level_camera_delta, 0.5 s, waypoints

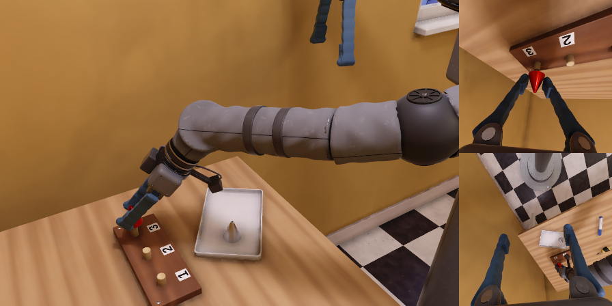R 203 279 827, 0 100 0, 21 0 -98, 124. L -196 541 629, -62 79 4, -6 0 -100, 33. Camera 612, 0 54 84, 100 0 0

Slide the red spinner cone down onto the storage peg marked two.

R500500500 L530501448500500500499
